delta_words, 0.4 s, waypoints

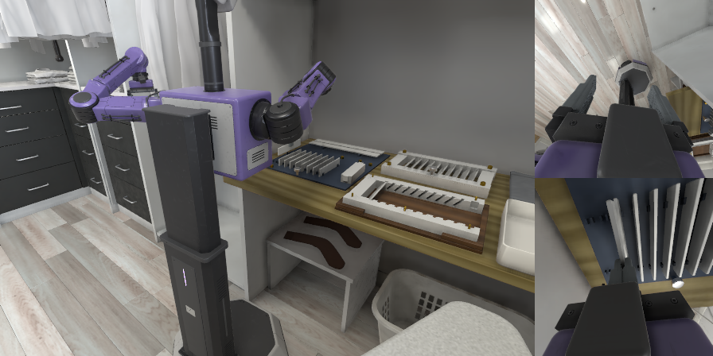R 100 430 1390, -2 100 3, 77 3 -64, 5. L -553 239 1349, 0 100 0, 96 0 27, 94. Base. Camera 528, -1 40 92, 100 2 0

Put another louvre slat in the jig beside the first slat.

R right 116 up 1 near 141 tipaway 8 ccw 1 tipleft 9 close 5 L right 1 tipaway 0
